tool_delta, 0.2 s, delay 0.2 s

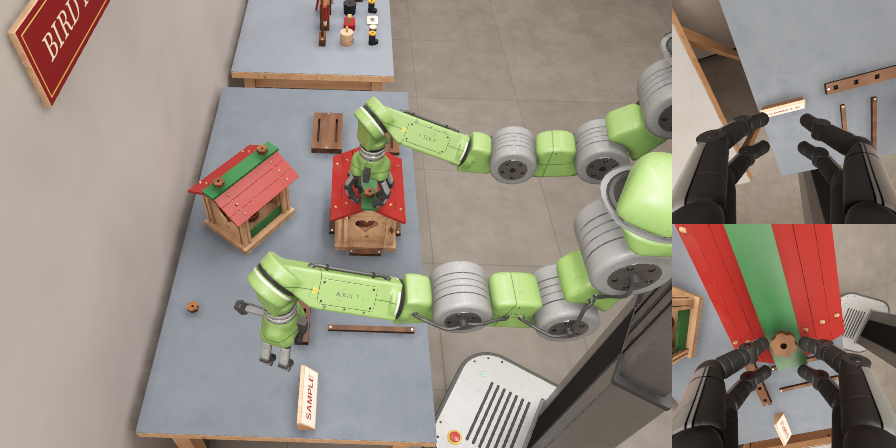R 94 1023 908, 0 100 1, 96 0 -28, 33, tips 19 -24 147, 18 24 147, -18 24 146, -18 -24 146. L -88 1003 483, 0 100 0, 31 0 95, 34, tips 18 25 146, 18 -25 147, -18 -25 147, -18 25 147. Base. Camera 1254, 1 78 62, 100 -1 0

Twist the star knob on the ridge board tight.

R508515500500499392501t500500500i500500500m500500500r500500500 L500500500500500500501i500500500m500500500r500500500 B500500500
